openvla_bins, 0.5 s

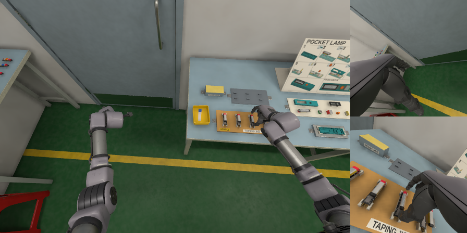R 437 8 856, -9 41 91, 16 -90 42, 39, tips 15 10 124, 24 83 126, 5 43 74, -11 40 66, -27 37 59. L -356 13 886, -20 44 88, 60 76 -24, 96, tips 15 12 123, 26 -105 124, 5 -106 125, -16 -106 122, -40 -102 103. Base. Camera 1644, 0 -42 -91

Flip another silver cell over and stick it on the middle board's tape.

130 128 129 128 125 123 103 128 128 128 128 128 128 128 128 128 128 128 128 128 128 128 128 128 128 128 128 128 255 128 128 128 128 128 128 128 128 128 128 128 128 128 128 128 128 128 128
